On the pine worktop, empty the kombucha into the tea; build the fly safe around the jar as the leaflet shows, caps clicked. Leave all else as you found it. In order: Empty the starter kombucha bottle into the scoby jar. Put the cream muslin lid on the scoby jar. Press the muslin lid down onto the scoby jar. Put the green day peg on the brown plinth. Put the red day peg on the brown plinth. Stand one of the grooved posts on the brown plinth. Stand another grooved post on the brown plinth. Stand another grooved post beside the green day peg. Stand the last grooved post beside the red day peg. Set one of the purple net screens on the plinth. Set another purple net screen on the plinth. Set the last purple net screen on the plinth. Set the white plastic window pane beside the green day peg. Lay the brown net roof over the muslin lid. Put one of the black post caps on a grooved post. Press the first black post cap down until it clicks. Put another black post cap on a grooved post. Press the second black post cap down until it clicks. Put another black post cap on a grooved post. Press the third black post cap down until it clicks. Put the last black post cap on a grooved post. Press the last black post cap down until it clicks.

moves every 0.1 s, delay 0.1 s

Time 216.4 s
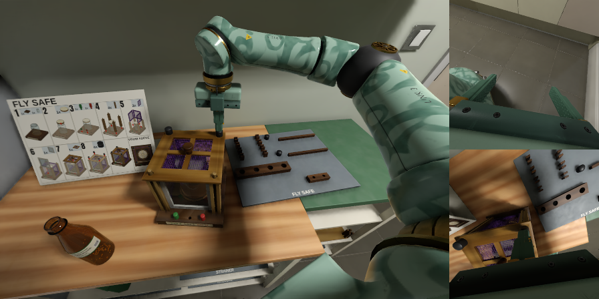C544 R495578353498600501600502494000e566531334 L443725156532571438407512467110e425614181 E473544

hold
hold
R501512501
R501506500
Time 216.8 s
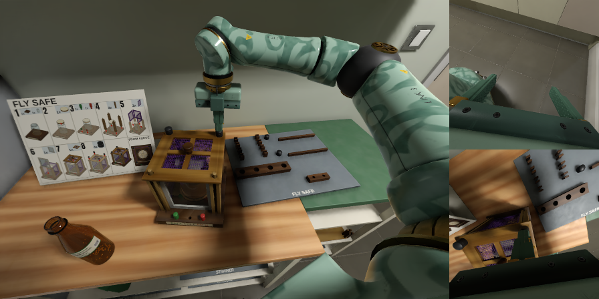C544 R496578353498600501600502494000e566531334 L443725156532571438407512467110e425614181 E473544

R501494500
R501482500
R503474501500498500500
R507476502500497500500
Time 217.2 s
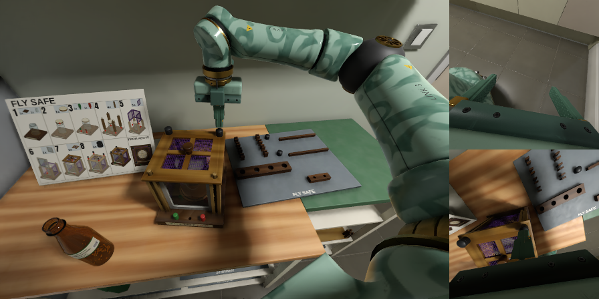C544 R496571353499600500600501495000e566527333 L443724156532571438407512467110e425613180 E473544

R515484506499494500500
R524490510499491500535
R531500513500489500500
R536511514500487499500
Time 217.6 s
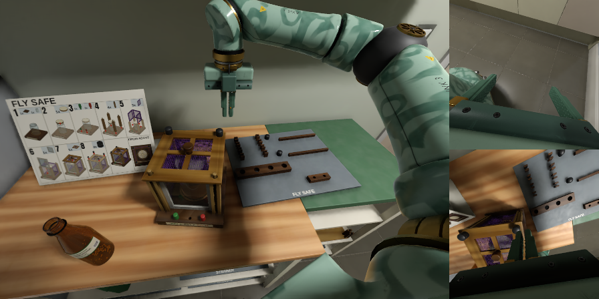C544 R505567357499600500600501507035e572525331 L443724156532571438407512467110e425613180 E473544

R539522516500486499500
R540529516500486500500
R540533516500486500500
R539534515500486499500
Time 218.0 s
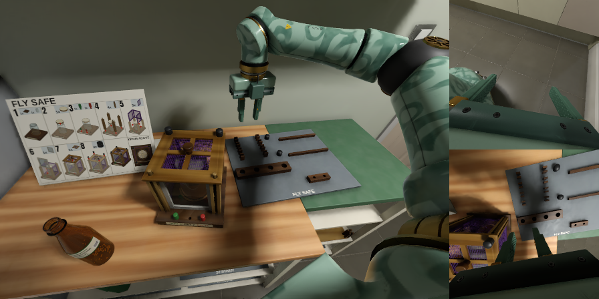C544 R520577362499600500597501525035e582528329 L443724156532571438407512467110e425613180 E473544

R538535515500487499500
R538536514500488500500
R537537514500490500500
R536538514500491500500
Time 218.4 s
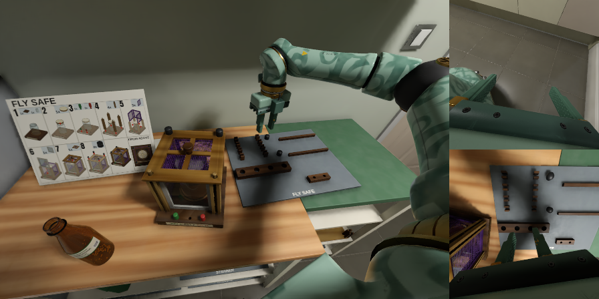C544 R536592369500600499591500542035e592535325 L443724156532571438407512467110e425613180 E473544

R534539514500492500500
R533539513500494499500
R529536511500496499500
R524534509500497500500
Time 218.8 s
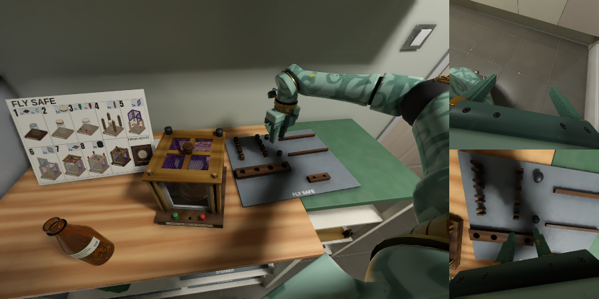C544 R551610375501600499585500552035e597543322 L443724156532571438407512467110e425613180 E473544

R517528506500498500500
R512523504501498500500
R506515503501499500500
R503510501
